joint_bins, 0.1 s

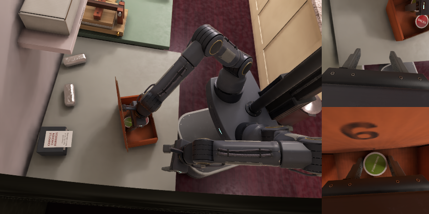R joints -19 52 -6 80 -36 37 44, 626 -81 20, 37 -3 -93, -8 -100 0, 59. L joints -6 24 7 95 -21 48 -9, 531 146 151, 30 -17 -94, -49 -87 0, 70. Torso joints 393. Base. Camera 739 267 1027, -26 -35 -90, -94 29 15

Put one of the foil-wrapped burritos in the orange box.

127 124 129 127 129 133 126 156 128 128 128 128 128 128 128 163 128 128 128 128
